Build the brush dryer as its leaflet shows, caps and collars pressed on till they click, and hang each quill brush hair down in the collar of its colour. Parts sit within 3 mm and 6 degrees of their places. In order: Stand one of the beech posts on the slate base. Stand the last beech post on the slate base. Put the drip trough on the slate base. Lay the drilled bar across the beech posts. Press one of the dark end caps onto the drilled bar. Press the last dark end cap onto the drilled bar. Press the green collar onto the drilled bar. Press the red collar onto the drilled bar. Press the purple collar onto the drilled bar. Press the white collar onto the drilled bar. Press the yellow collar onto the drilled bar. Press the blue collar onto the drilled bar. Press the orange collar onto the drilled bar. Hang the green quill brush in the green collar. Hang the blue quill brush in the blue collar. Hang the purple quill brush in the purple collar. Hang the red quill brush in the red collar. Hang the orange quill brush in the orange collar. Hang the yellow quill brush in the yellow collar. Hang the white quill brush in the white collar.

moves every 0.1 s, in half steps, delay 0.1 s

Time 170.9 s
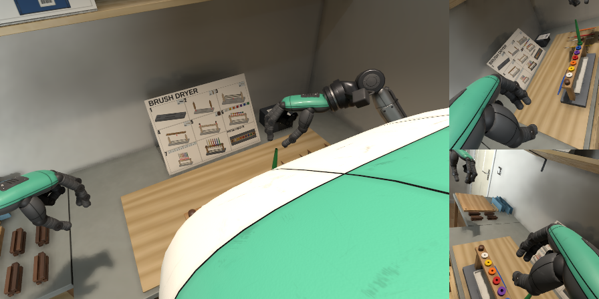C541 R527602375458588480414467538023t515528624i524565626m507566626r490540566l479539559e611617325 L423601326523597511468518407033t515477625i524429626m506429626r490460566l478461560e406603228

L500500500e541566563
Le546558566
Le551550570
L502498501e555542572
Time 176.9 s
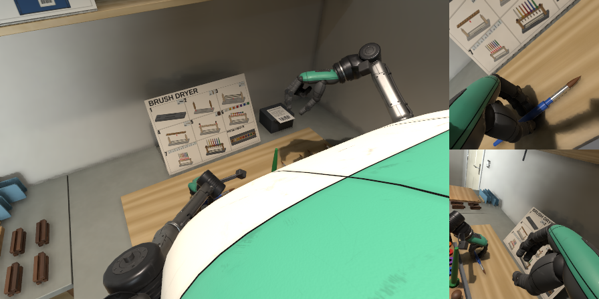C541 R547608416458589480413467537023t515528624i524565626m507566626r490540566l479539559e599602342 L477684395500600501540501408011t514469626i524442626m506443625r490460567l479461560e461608296

Lt501494498i499502499m500501499
Lt501489497i499505498m500502498r500500499l500500499
Lt501483495i498507497m500504497r500500497l500500497
Lt502480494i498508497m500506497
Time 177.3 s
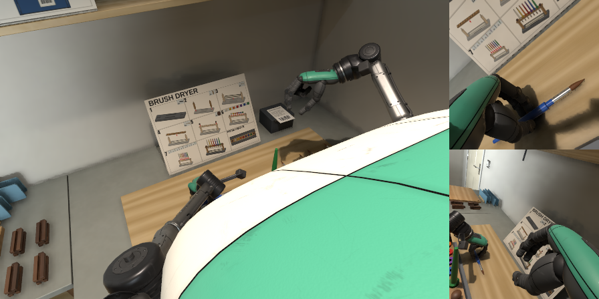C541 R547608416458589480413467537023t515528624i524565626m507566626r490540566l479539559e599602342 L477684396500600501540501409009t514468625i524444626m506444625r490460566l479461559e461608296

Lm500507497r500500497
Lr500500497l501500498
L498500499t502482495r500500497l501500498
L498494499r500500497l500500498
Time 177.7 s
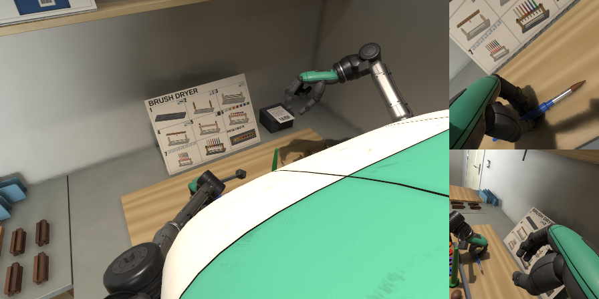C541 R547608416458589480413467537023t515528624i524565626m507566626r490540566l479539559e599602342 L477684395500600501540501409008t514467625i524444626m507444625r490460562l479460556e461608296

L497484501r500500497l500500498
L500476500
R501498498 L500482500r500499497l500499498
hold
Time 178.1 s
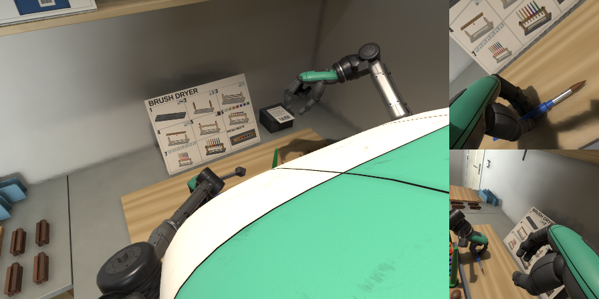C541 R547608416458589480413467537023t515528624i524565626m507566626r490540566l479539559e599602342 L477681396500600501540501409008t514467625i524444626m507444625r490460559l479460554e458608295

L500498500
Lr499499499l500499499
L500494500
L500474500497508505500
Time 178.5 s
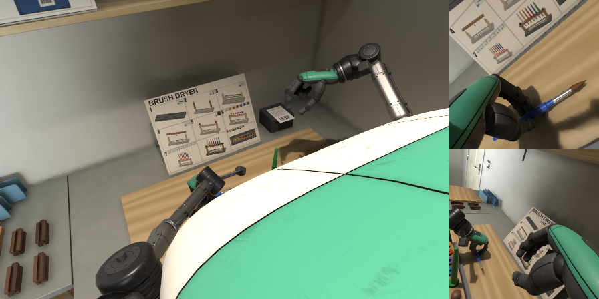C541 R547608416458589480413467537023t515528624i524565626m507566626r490540566l479539559e599602342 L477681396500600501540501409008t514467625i524444626m507444625r490459557l478459552e458607295

L502450501494516513500r500499499l500499499
L504434500493524519500
L506430501493528523500
L507432499493530525500
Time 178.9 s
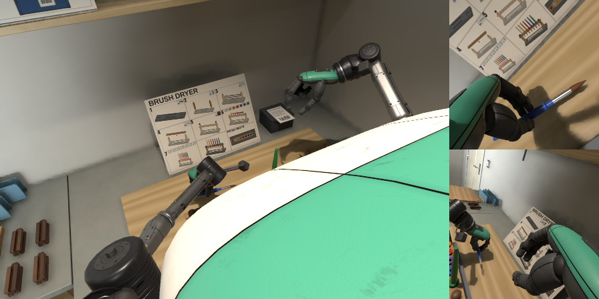C541 R547608416458589480413467537023t515528624i524565626m507566626r490540566l479539559e599602342 L477670396490599498529501404008t514467625i524444626m507444625r490458556l478458551e455604296

L504434500493530525500
L505438498495530524500e482466509
L507440499497530525500
L508444497499530526500
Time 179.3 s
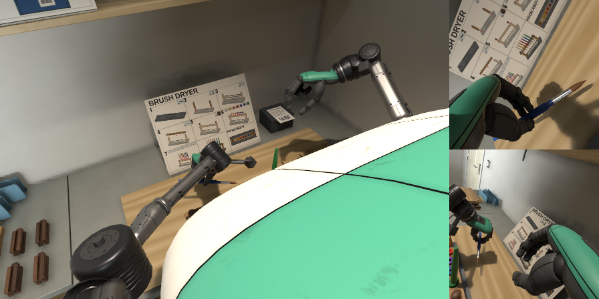C541 R547608416458589480413467537023t515528624i524565626m507566626r490540566l479539559e599602342 L478657395472596499508501400008t514467625i524444626m507444625r490458556l478458551e451598298

L508444497499530526500
L506446496502530525500
L509448495502530525500
L507450494504530524500
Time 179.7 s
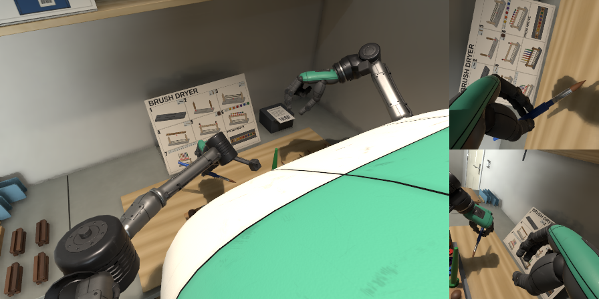C541 R547608416458589480413467537023t515528624i524565626m507566626r490540566l479539559e599602342 L478646395455589507486501401008t514467625i524444626m507444625r490458556l478458551e448592298

L509450495506530525500
L510452493506530525500e478468499
L512450493507530523500
L512452493509528524500
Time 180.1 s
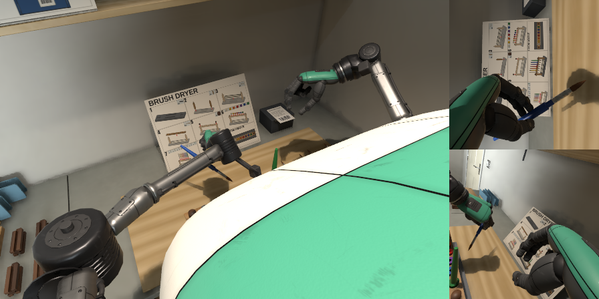C541 R547608416458589480413467537023t515528624i524565626m507566626r490540566l479539559e599602342 L480636394443579521465500406008t514467625i524444626m507444625r490458556l478458551e443587298

L515454492511528523500
L518456489511530523500
L523458489512530521500t503483494m499508496r500499500
L531468486514530522500
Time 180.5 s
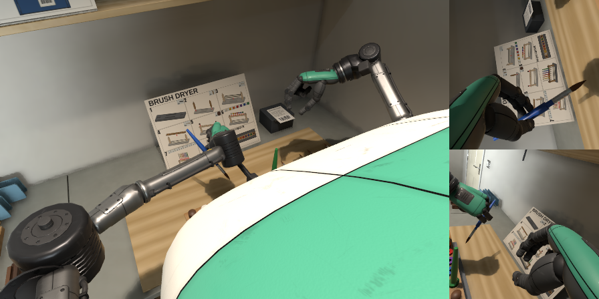C541 R547608416458589480413467537023t515528624i524565626m507566626r490540566l479539559e599602342 L483626393437567540446500416008t514467625i524444626m507444625r490458556l478458551e439582297

L539476483515530520500
L542484480518530519500
L544486481518528517500e493488497
L545486479518528517500e493490497
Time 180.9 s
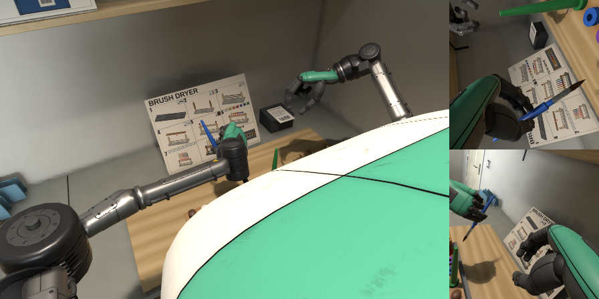C541 R547608416458589480413467537023t515528624i524565626m507566626r490540566l479539559e599602342 L491621390439552560429500429008t515467625i524444626m506444625r490457556l478458551e436580295

L545484479518530517500
L546488477521530516500
L547486480522530515500
L548486478523530513500
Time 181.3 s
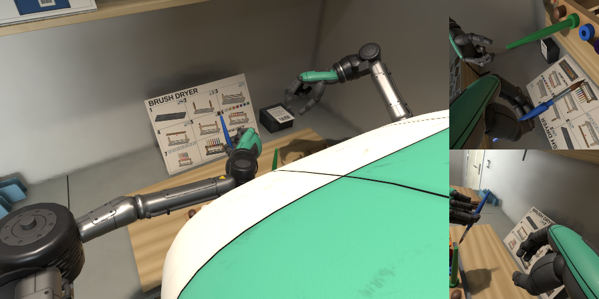C541 R547608416458589480413467537023t515528624i524565626m507566626r490540566l479539559e599602342 L501617387449535578416499445008t515467625i524444626m506444625r490457556l478458551e434578294

L550484479523530513500
L552486478524530511500
L554486479524530511500
L555492477523528508500e503514499
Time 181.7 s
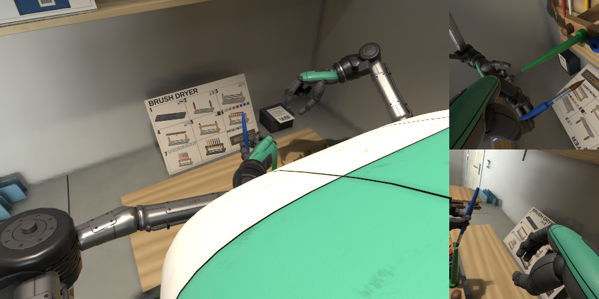C541 R547608416458589480413467537023t515528624i524565626m507566626r490540566l479539559e599602342 L512614383465518592407499464008t515467625i524444626m506444625r490457556l478458551e433580294

L551504480522526506500e506520501
L537522487518522504500
L519536493514516504500
L504528497
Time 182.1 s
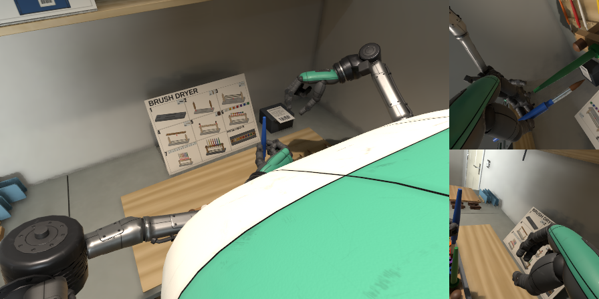C541 R547608416458589480413467537023t515528624i524565626m507566626r490540566l479539559e599602342 L522615380480504598402499480008t515467625i523444626m506444625r490457556l478458551e434584294

hold
hold
hold
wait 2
L501510498502502501500t502483495i499507498
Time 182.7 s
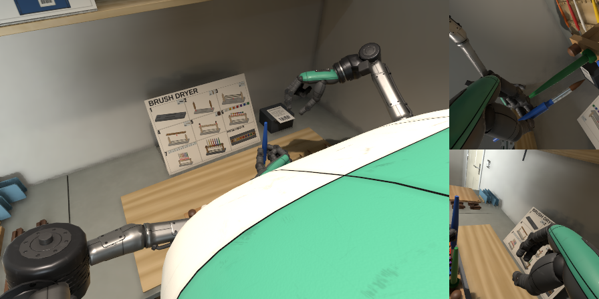C541 R547608416458589480413467537023t515528624i524565626m507566626r490540566l479539559e599602342 L522618380482502598402498482008t515467625i523444626m506444625r490457556l478458551e434588293

L502522496
L502530496504500502500
L502528496
L501528498
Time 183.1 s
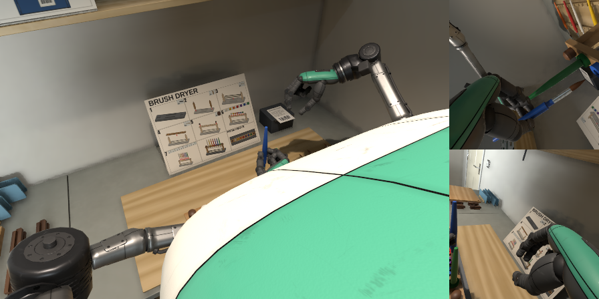C541 R547608416458589480413467537023t515528624i524565626m507566626r490540566l479539559e599602342 L522621379483500599401498483008t515467625i524443626m506444625r490457556l478458551e435591292

L500528500
L501532498e509516500
L500536500e510518498
L500542500e511524496
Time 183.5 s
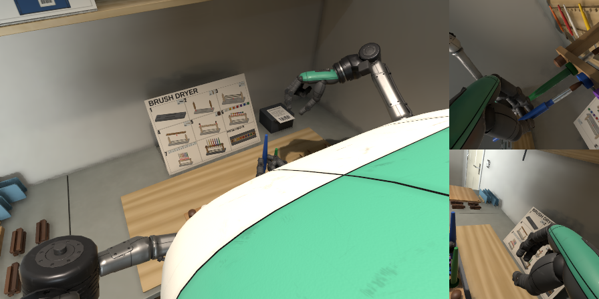C541 R547608416458589480413467537023t515528624i524565626m507566626r490540566l479539559e599602342 L522628379483500598402498483008t515467625i524443626m506444625r490457556l478458551e436595292

L500550500e511530494
L501552498e513530495
L500548500e513528495
L498536499e511520496
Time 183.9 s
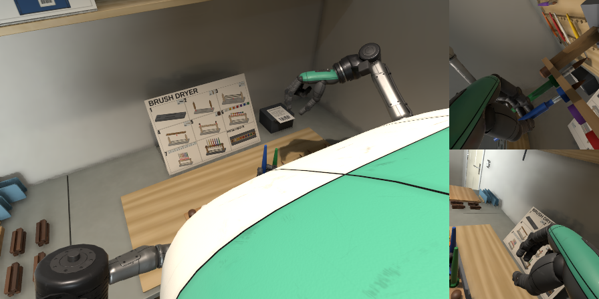C541 R547608416458589480413467537023t515528624i524565626m507566626r490540566l479539559e599602342 L523637379483500598402498483008t515467625i524443626m506444625r490457556l478458551e438600291

L498526499e508514497
L501512498
hold
L501502498500500500500
